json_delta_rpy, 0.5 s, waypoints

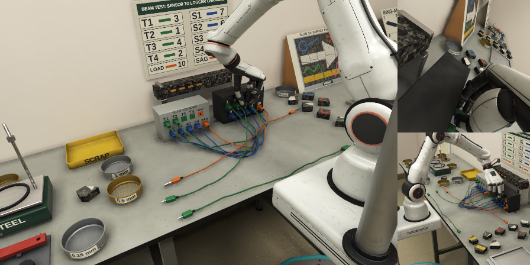R 626 -43 94, 4 0 -100, -1 -100 0, 9, tips 21 51 177, 34 81 178, 9 82 178, -15 60 80, -31 60 72. Base. Camera -234 552 539, 80 -34 -49, -44 -90 -9

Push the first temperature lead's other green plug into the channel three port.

{"arm": {"position": {"x": 4.3, "y": 0.6, "z": 0.3}, "rotation": {"roll": 0.0, "pitch": 0.0, "yaw": -2.0}, "grip": 0.00, "thumb": {"thumb_x": 4.2, "thumb_y": 29.2, "thumb_z": -11.5}, "index": {"index_x": -4.0, "index_y": -14.1, "index_z": -6.0}, "middle": {"middle_x": -1.0, "middle_y": -14.0, "middle_z": -7.0}, "ring": {"ring_x": 0.0, "ring_y": 2.0, "ring_z": -1.0}, "little": {"little_x": 0.6, "little_y": -0.1, "little_z": 0.0}}, "base": {"forward": 0.1, "left": 0.0, "turn_left": 0.0}}
